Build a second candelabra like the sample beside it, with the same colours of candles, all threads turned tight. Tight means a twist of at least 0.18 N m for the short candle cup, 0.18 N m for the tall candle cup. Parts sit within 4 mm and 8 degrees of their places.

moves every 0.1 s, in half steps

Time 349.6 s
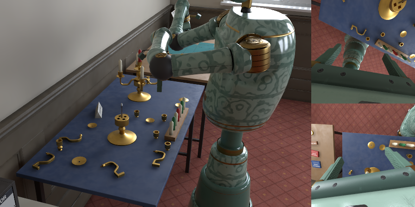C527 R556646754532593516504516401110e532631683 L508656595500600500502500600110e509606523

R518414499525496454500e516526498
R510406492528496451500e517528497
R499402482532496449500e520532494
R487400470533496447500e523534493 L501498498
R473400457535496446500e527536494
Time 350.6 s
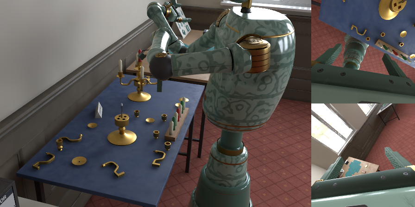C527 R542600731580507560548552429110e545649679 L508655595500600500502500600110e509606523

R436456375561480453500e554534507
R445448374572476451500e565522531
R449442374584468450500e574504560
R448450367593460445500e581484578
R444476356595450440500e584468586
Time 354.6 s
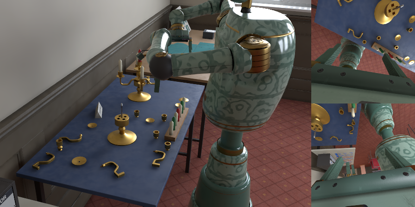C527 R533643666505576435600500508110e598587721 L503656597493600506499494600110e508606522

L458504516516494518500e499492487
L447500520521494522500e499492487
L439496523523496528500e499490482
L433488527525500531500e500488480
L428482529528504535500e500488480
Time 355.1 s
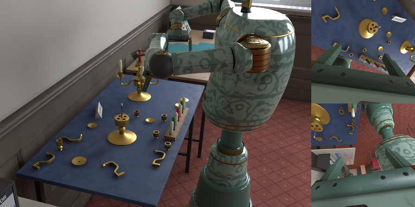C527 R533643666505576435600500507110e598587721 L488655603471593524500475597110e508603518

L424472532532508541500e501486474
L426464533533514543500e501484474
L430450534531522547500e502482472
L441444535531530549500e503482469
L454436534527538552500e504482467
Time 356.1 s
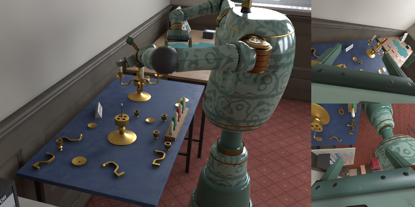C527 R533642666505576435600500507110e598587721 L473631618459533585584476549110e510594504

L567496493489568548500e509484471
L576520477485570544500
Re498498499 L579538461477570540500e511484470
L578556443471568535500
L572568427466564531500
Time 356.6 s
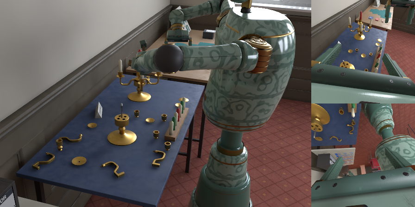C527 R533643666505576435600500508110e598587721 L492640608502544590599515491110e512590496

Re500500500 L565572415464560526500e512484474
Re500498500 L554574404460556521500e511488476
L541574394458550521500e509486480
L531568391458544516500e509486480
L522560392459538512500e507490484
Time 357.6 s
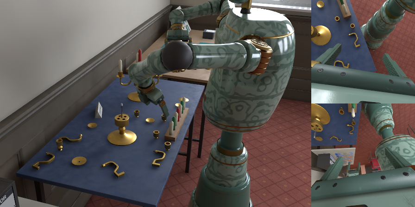C527 R533643666505576435600500507110e599588721 L505668559531589532565505424110e518584486

L500510456483510503500e501500498
L499506473490506502500
L502506486493502501500
hold
L500498500500500500500
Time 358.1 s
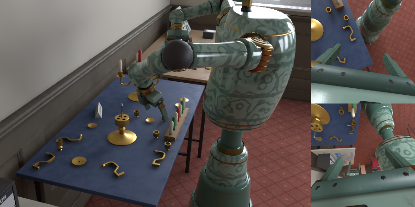C527 R533643666505576435600500507110e598587721 L505669554531592524562500422110e518583485

hold
hold
R501498498e502506501 Le501502503
Re503508499 Le500502500
R502498501
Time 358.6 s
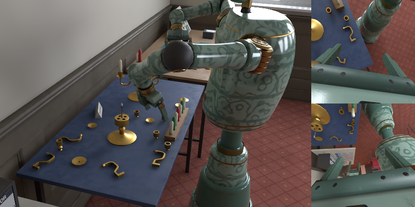C527 R533643666505576435600500507110e599587721 L505669554531592525562500421110e518584485

Re503510499
L500496500
Re503516499 Le501510498
R500498500e503520499 Le502510495
Re503524499 Le502514495
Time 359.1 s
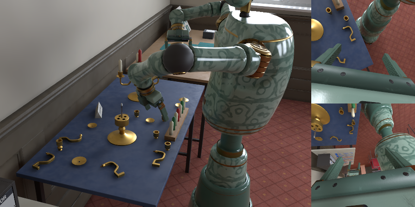C527 R533642666505576435600500507110e599591721 L505669554531592525562500422110e519586484

Re503522499 Le502510495
Re503526499 Le502514495
Re501528498 L500498500e502514495
Re501530498 Le502516495
Re501530498 Le502516495
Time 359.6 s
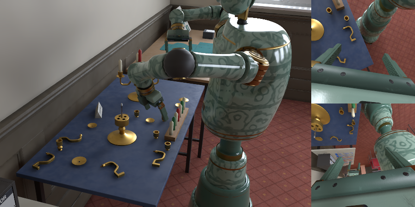C527 R533642666505576435600500507110e600598721 L505669554531592525562500422110e519589483

Re501530498 Le502516495
Re499530497 Le504516495
R500498500e498536499 Le505520494
Re496540498 L500498500e503522493
Re496540498 Le503522493
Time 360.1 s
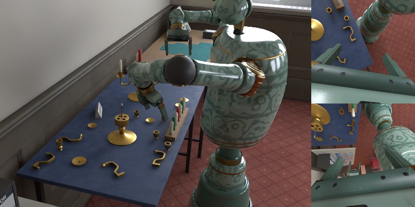C527 R533642666505576435600500507110e600606720 L505669554531592525562500422110e520594481

Re494540499 L500498500e502522495
Re494536499 Le502520495
Re494534499 Le502520496
Re492536499 L500500500e502522496
Re489542500 Le502524495
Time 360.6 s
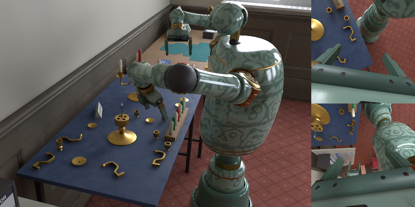C527 R533642666505576435600500507110e599616720 L505669554531592525562500422110e521599479

Re487542501 L500500500e502524495
Re487540501 Le502524496
Re485540500 Le502526496
Re482544501 Le502528496
R500500500e479548502 Le500528496
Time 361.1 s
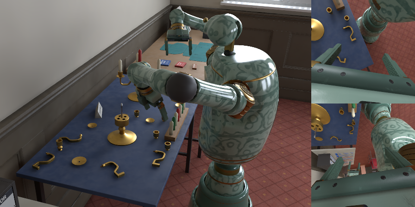C527 R533642666505576435600500508110e595627720 L505669554531592525562500422110e522606478

R500500500500500500500e479544502 L500500500e499526497
Re477540503 Le499526497
Re477538503 L500500500e499526497
Re475540502 Le499526497
Re471544502 Le499528497
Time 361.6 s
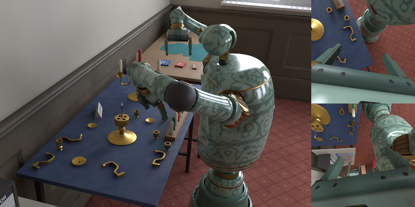C527 R533642666505576435600500507110e589638721 L505669554531592525562500421110e522612477

Re463548503 Le499528497
R500500500e459550503 Le498528499
Re461544504 L500500500e498526499
Re463536503 Le496522500
Re468530503 Le497516501
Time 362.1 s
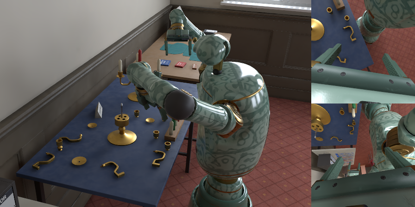C527 R533642666505576435600500508110e580650722 L505669554532592525562500421110e521619476

Re471526502 L501502498e497514501
R500502500e471524502 Le497514501
Re475520502
Re480516500 L500500500
hold
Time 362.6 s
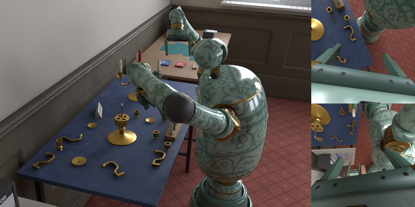C527 R533642666505576435600500508110e573656722 L505669554532591525562500421110e521622476

hold
hold
hold
L480522506501500498460
L455542513502500496460
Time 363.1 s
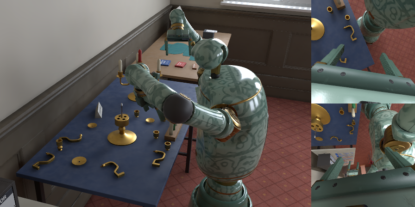C527 R534642666505576435600500508110e573656722 L503671555532591525562500421080e520623477

L432564520502500495460
L419576523504500495466
L416582526504500495500
L416584526504500495500
L416588526503498497500
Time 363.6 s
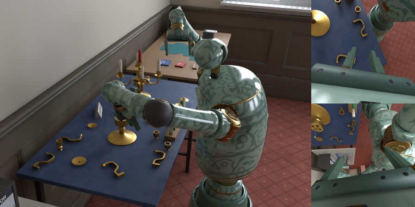C527 R533642666505576435600500508110e573656722 L481691561538588528561499421036e506633488

L418590527503498497500
L420592526503500497500
L422594526503500499500
L427596526503498499500
L432600524503498499500
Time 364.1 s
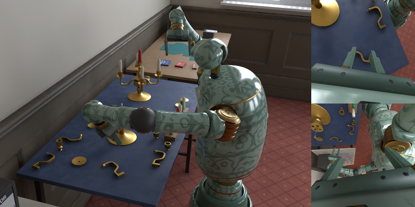C527 R533642666505576435600500508110e573656722 L461715568541586531562499422036e494650505

L439602523
L445602524502500501500
L460586521
L474566514502498501500
L488536508
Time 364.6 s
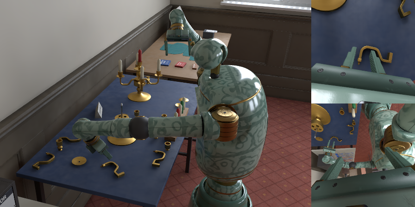C527 R533642666505576435600500508110e573656722 L450737573541585532562500422036e491670525

hold
hold
hold
hold
L500526500502500501500
L503548499504500500500
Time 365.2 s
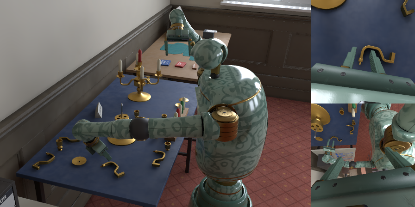C527 R533642666505576435600500508110e573656722 L450739573540585533563500422036e491672527

L503550499
L501534498
L502518501
hold
hold
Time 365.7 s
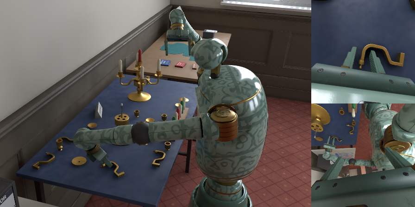C527 R533642666505576435600500508110e573656722 L450747573541585534562501422036e492679530

L501498498500500500464
hold
hold
hold
L500498500
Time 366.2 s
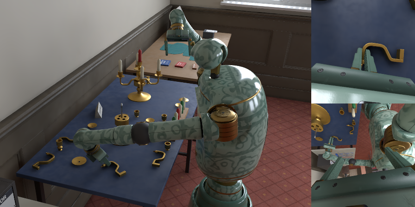C527 R533642666505576435600500508110e573656722 L450747573541585534562501422009e492679530

hold
hold
hold
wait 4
L500470500
L501444498499502502500
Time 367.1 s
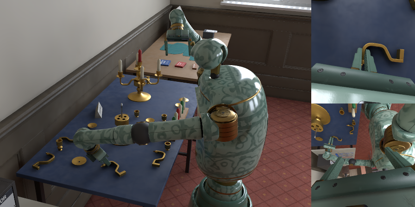C527 R533643666505576435600500508110e573656722 L450746573541585534563501422009e492677529

L502438496496516505500
L502452496493532510500
L499472497491552516500
L496490494488564521500
L496496494490568526500
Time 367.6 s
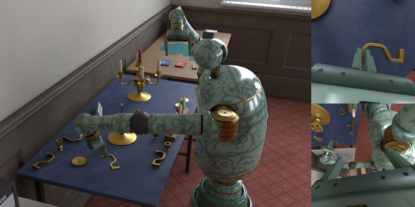C527 R533643666505576435600500508110e573656722 L449736572538591515533502406009e491668533

L495496496496568529500
L495494496500568529500
L496494498504568530500
L497492503508568532500
L498490505510568531500e501458459
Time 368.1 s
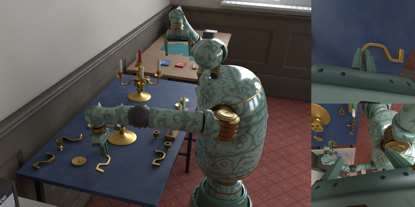C527 R533642666505576435600500508110e573656722 L448735571514599498471502404009e491658526

L499488506514566528500e503464455
L502486510516566527500
L505484513521566527500
L508484517524566524500
L511482518528566521500
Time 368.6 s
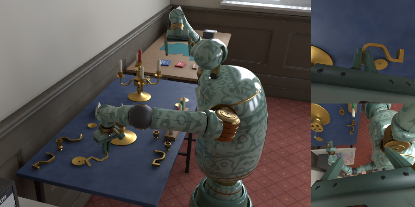C527 R533642666505576435600500508110e572656722 L448732575491599513420501439009e492652513

L516480523529564519500
L519478526530564516500
L524476529532566512500
L529474533535566509500
L534472537537564506500
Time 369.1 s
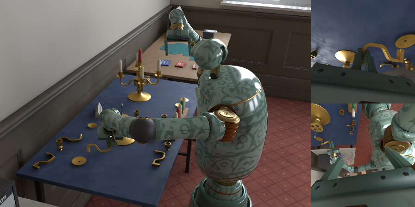C527 R533642666505576435600500508110e572656722 L454727582495589545400497495009e494658499

L540470542537564501500
L546468545537566497500
L552464550536566492500
L556460556534566489500
L562456561533564486500
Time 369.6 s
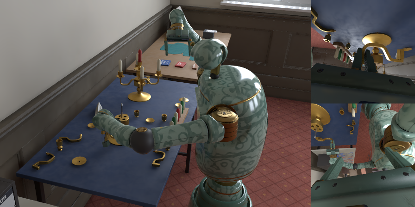C527 R533642666505576435600500508110e572656722 L466718594532570563414494551009e493670503

L567456565530562483500
L561460560526554481500
L549466551520544485500
L531478529510524492500
L513490510503508497500
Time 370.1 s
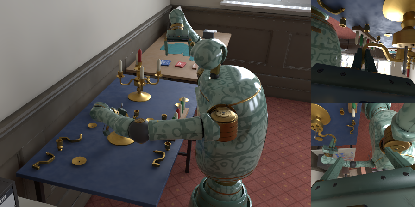C527 R533643666505576435600500508110e572656722 L480710608567552554442491581009e491672524

hold
hold
hold
L500498500502500501500
L501504498
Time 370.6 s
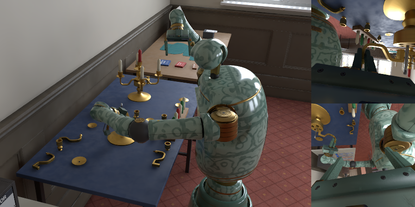C527 R533642666505576435600500508110e572656722 L480709608567551554442491581009e491672525

L500514496498502504500
L498518495497504503500
L499514497
L502510501
L500508500
